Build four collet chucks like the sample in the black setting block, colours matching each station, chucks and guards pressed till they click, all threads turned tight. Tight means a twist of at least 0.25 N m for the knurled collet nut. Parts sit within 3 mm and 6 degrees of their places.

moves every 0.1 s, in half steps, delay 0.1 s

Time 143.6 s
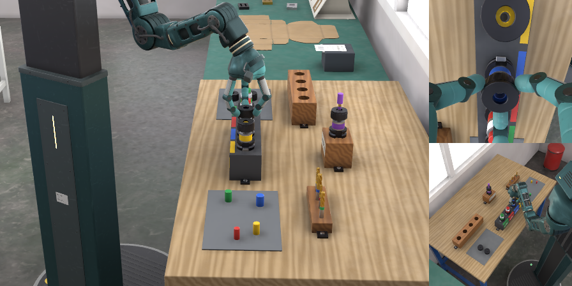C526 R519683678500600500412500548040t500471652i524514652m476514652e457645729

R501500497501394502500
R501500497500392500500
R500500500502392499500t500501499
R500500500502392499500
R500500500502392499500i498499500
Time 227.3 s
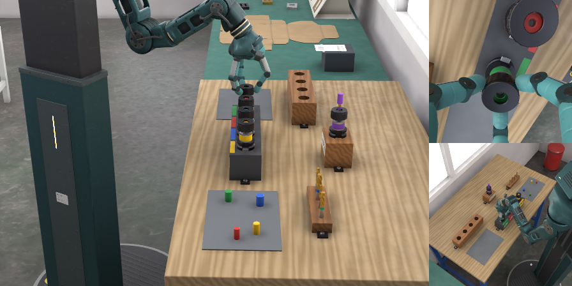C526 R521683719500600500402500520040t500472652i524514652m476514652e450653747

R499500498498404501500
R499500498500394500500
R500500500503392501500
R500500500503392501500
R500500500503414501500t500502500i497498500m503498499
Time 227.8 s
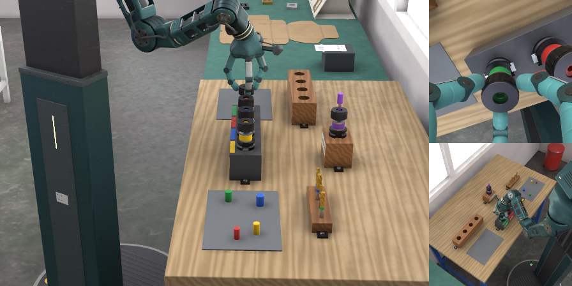C526 R521683718500600499423500436042t500471652i525514652m475514652e455650740

R500500500502456499500t500510497i487493495m513492495
R498500501500486500500t500518493i478487489m523487488
R498500501t500518492i478487488m524486487
R500500500501500502500t500515494i481489491m520489490
Rt500512495i484491492m517490492
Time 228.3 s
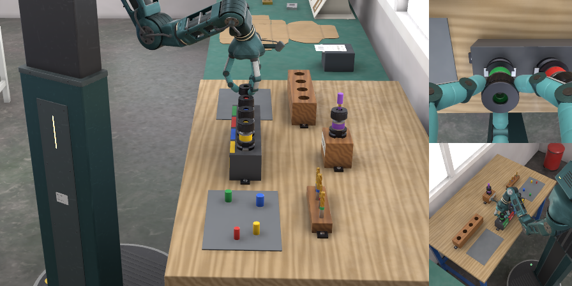C526 R521683718500600500446500416037t500473651i523513651m477513651e459647737

Rt500511496i485491493m515491493
R500500500500524500500t500510496i487492494m514492494
R500500500500566500500
R498500501500596500500m514492494
R498500501499606498500t500510497i488493495
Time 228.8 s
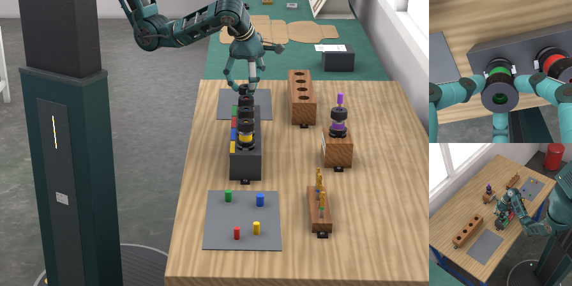C526 R521683718500600500422500438037t500472651i523513651m477513652e457649738

R498500501499608498500
R498500501500608500500
R501500502500584500500t500505498i494496497m507496497
R501500502497542499500t500500499i500500501m501500500
R500500500498488501500t500499500i501500500m499500500
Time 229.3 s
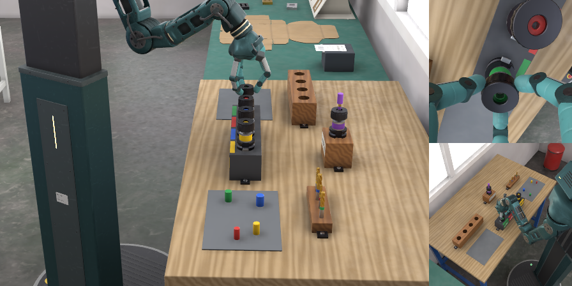C526 R521683718500600501402500520038t500472652i523514651m476514652e450653747

R500500500501436502500t500499500m499501500
R500500500501404502500i500500499
R500500500500394500500
R500500500502392499500
R500500500502392499500
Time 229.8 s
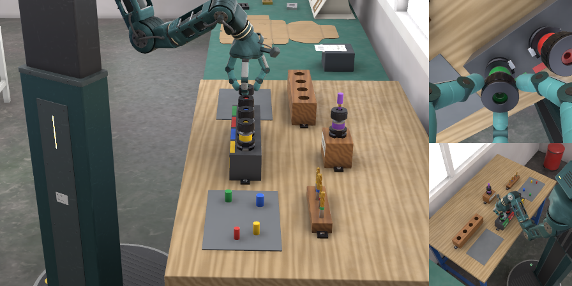C526 R521683718500600500412499452042t500470652i525514651m475514652e453651742

R502498499502416499500t500503499i497498499m504498499
R502498499500458500500t500512496i485491494m516491493
R500500500500512500500t500521491i474485486m526485485
R500500500500566500500t500522490i473484484m528484483
R500500500500598500500t500519492i476486487m525485486
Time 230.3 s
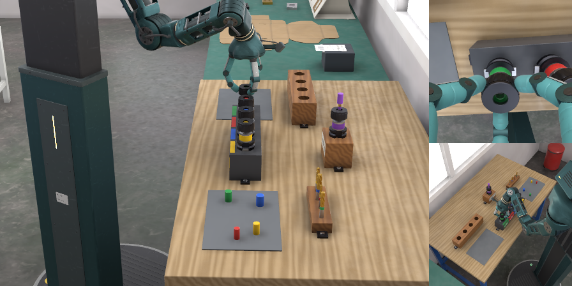C526 R521683718500600500435500424037t500473651i523513651m477513651e458648737

R498498501500606500500t500517493i478488489m523487488
R498498501500606500500t500516493i480488490m521488489
R500500500500606500500t500515494i481489491m520488490
R500498500497584499500t500508497i490494496m511494496
R500498500497544499500t500499500i499500500m501500500
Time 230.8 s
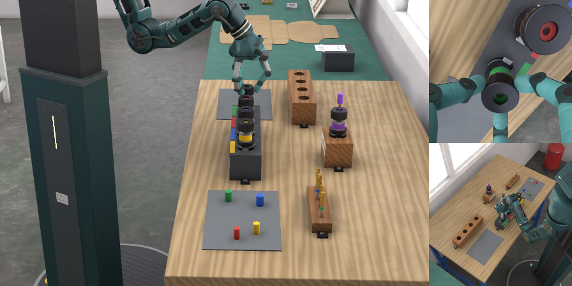C526 R521683718500600501401500511037t500473651i523513651m477513651e451653746

R500500500500490500500i501500500m500500499
R500500500500434500500
R500500500500402500500
R500500500500394500500m501500500
R500500500500392500500
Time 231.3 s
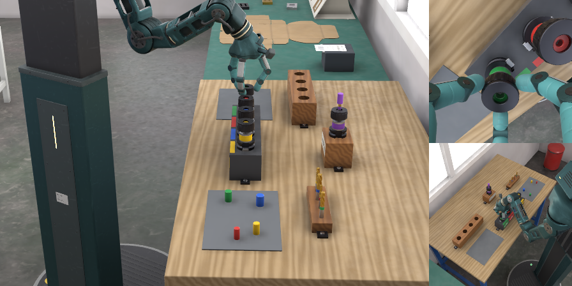C526 R521683718500600500404500471041t500471651i525514651m476514651e451652744

R500500500501394502500
R500500500503416501500t500507498i490494497m510494497
R500500500503456501500t500518493i477487489m522487489
R500500500500510500500t500525489i469482481m531482481
R500500500500566500500t500522490i472484484m528484483
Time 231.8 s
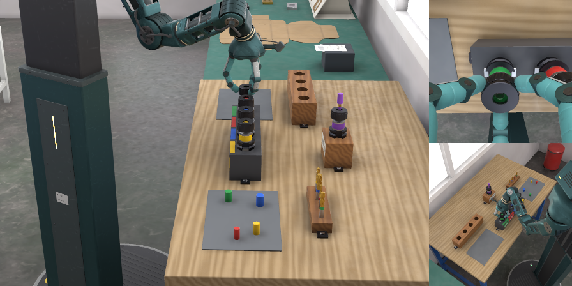C526 R521683718500600500444500417037t500473651i523513651m477513651e459647737

R498498501500598500500t500519492i476486487m525486486
R498498501500606500500t500516493i479488489m522487488
R500500500500606500500t500514494i481489491m519489490
R500498500499608498500t500513495i483490492m518490492
R501498502497584499500t500507498i491495497m509494497
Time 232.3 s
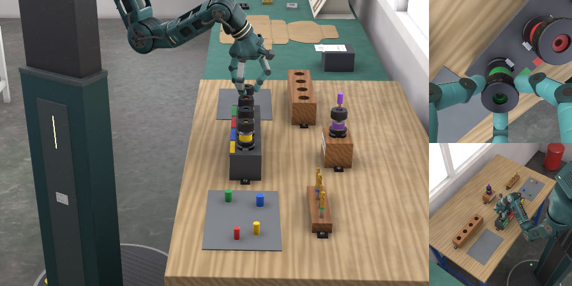C526 R521683718499600501400499493037t500473651i522513651m477513651e452652744

R501500502497542499500t500501500i499500500m501500500
R500500500500490500500t500499500i501500500m499500500
R500500500500436500500
R500502500500404500500
R500500500500394500500
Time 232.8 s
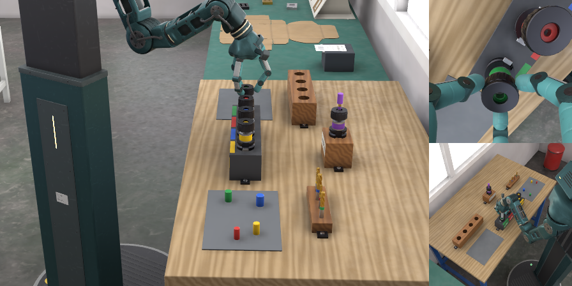C526 R521683718500600500400500490041t500471652i525514652m475514652e451653746

R500500500501394502500
R500500500501392502500i499499499
R500498500502416499500t500502500i496498499m503498499
R500498500502456499500t500511497i486492495m514492495
R500500500500510500500t500518493i476486488m524486488
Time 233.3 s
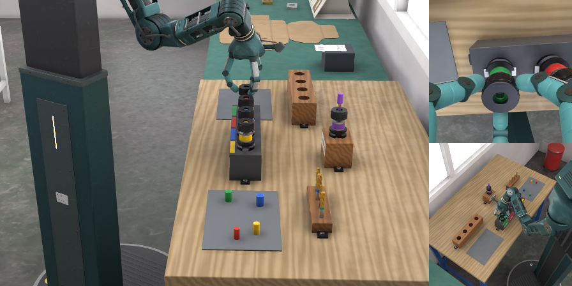C526 R521683718500600500444500417040t500471652i524514652m476514652e458648737

R500500500500564500500t500519491i475485486m525485486
R500500500500598500500t500516493i479488489m521488489
R500500500500608500500t500512495i482490492m518490492
R500498500500608500500t500511496i484491493m516491493
R500498500499606498500t500510496i485492493m515492493
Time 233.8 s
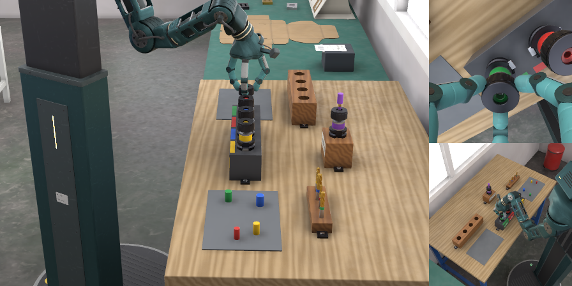C526 R521683718499600501404499474037t500473651i523513651m477513651e453651742

R500498500499584498500t500505498i492496497m508496497
R500498500499544498500t500501500i499500500m501500500
R500500500497490499500t500499500i501500500m499500500
R500500500498436501500i501500500
R500500500501402502500
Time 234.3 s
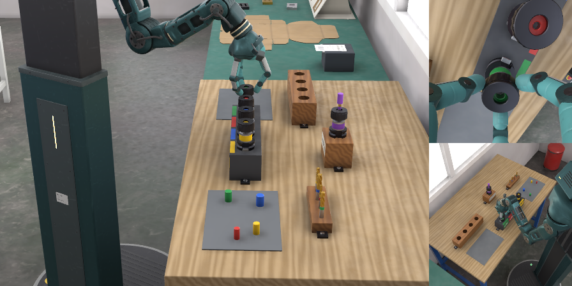C526 R521683718500600500400500510041t500471652i525514652m475514652e450653747

R500500500501392502500
R500500500502392499500
R500500500502394499500
R500500500502416499500t500502500i496498499m503498499
R500500500501456502500t500510497i486492495m514492495
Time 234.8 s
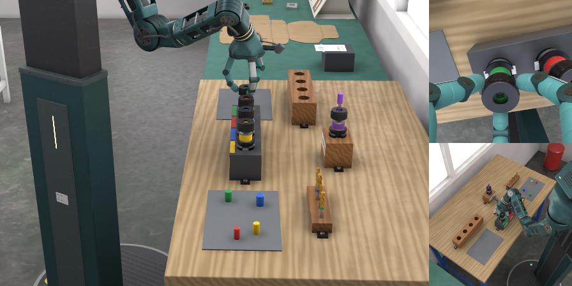C526 R521683718501600500436500423041t500471652i525515652m475514652e457649739

R500500500501510502500t500518493i476486488m523487488
R500500500500566500500t500518492i476486487m524486487
R500498500500598500500t500514494i480488490m520488490
R498498501500606500500t500512495i483490492m517490492
R498498501499608498500t500510496i485491493m515491493
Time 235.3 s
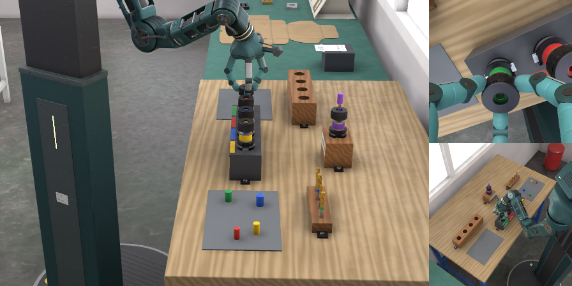C526 R521683718499600500411500455037t500473651i523513651m477513651e455650740

R498498501499608498500t500509497i486492494m514492494
R500498500499584498500t500505498i493496497m507496497
R500498500497542499500t500501500i499500500m501500500
R500498500498490501500t500499500i501500500m499500500
R500500500500436500500t500499500i501500500
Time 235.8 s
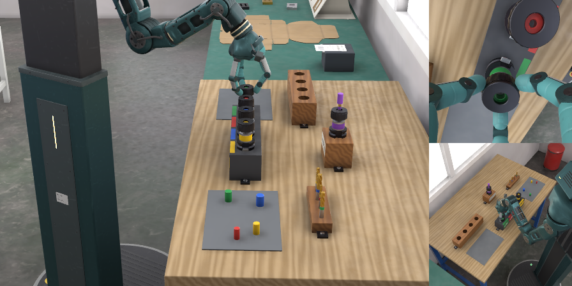C526 R522683718500600500402500520040t500472652i525514652m476514652e450653747

R499500498500404500500
R499500498500394500500
R500500500500394500500
R500500500501392502500t500501499
R500500500503416501500t500502500i496498499m503498499
